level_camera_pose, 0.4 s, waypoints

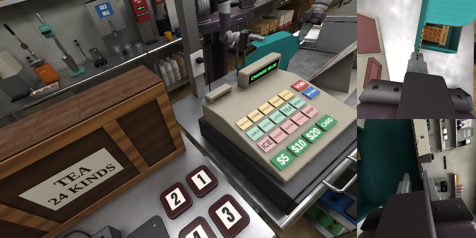R 397 352 907, 71 12 -69, 5 -99 -13, 29. L 617 387 926, -46 86 -19, -32 4 95, 2. Base. Camera 579, -15 66 73, 97 22 0
R599588477571512431505401487029 L654597482454586481468504595002 B500500500

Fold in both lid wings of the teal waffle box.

R600595476571512431504401487040 L654597482453586482468503595003
